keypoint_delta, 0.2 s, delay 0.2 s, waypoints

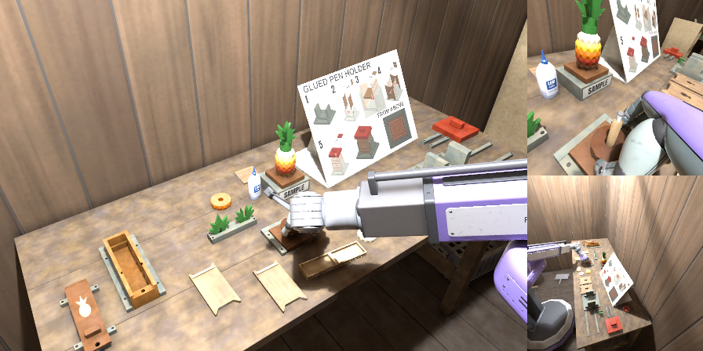R 68 712 716, -34 91 24, 60 1 80, 24, tips 16 15 122, 15 75 123, 7 33 70, -8 29 64, -17 31 57. Base. Camera 756, 0 62 79, 100 1 0

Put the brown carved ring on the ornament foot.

R500512500510500512491499488t502520496i502481497m500500500r500500499l500499502 B501500500
